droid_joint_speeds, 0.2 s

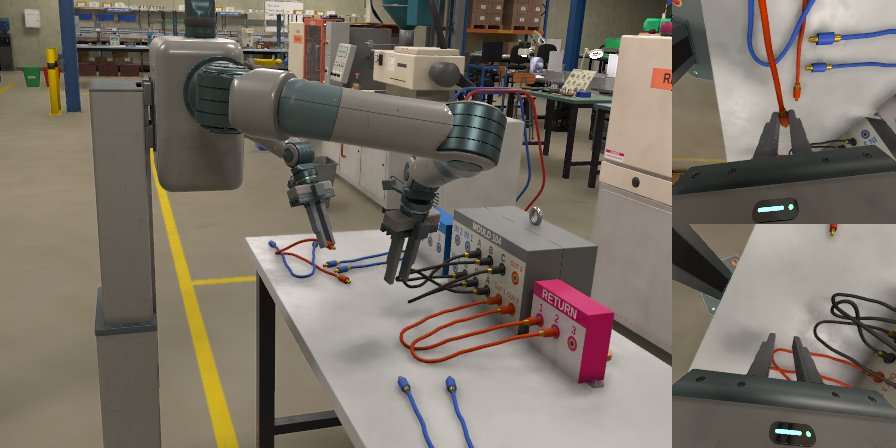R joints 87 37 -114 118 -98 56 -28, 473 -108 996, -8 24 -97, 95 32 0, 32. L joints 39 72 -74 133 -123 47 -3, 411 250 966, 21 -45 -87, 90 43 0, 17. Torso joints 894. Base. Camera -99 -1466 1544, 29 92 -28, 96 -29 3

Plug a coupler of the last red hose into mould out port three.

[0.00, 0.00, 0.00, 0.00, 0.00, 0.00, 0.00, 0.75, 0.36, 0.53, 0.26, 0.26, 0.99, 0.16, -0.66, 1.00, 0.000, 0.000, 0.000, 0.00]
